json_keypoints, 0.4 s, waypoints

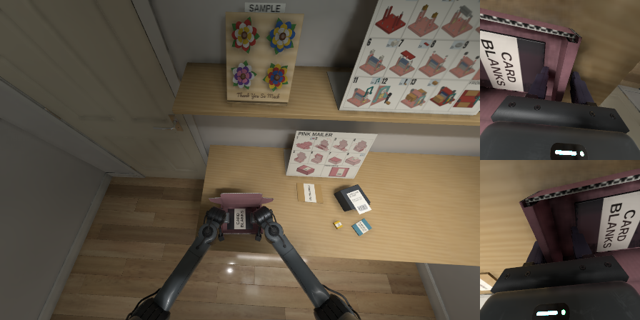R 333 -101 18, 7 -2 -100, 0 100 -2, 43. L 333 102 18, 7 1 -100, 0 100 1, 43. Base. Head 0 63. Camera 223 0 946, 45 0 -89, 0 -100 0
{"right": {"points": [324.7, -98.6, 137.5, 333.1, -132.3, 18.3, 332.9, -68.8, 17.2]}, "left": {"points": [324.4, 100.8, 137.9, 332.5, 133.3, 18.4, 332.7, 69.8, 18.0]}, "base": [0.0, 0.0, 0.000], "head": [0.001, 1.101]}

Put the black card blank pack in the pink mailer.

{"right": {"points": [325.3, -102.6, 137.5, 333.0, -135.0, 17.8, 332.9, -70.5, 17.7]}, "left": {"points": [324.6, 105.3, 137.9, 332.2, 136.9, 18.0, 332.9, 72.5, 18.4]}, "base": [0.0, -0.5, 0.000]}
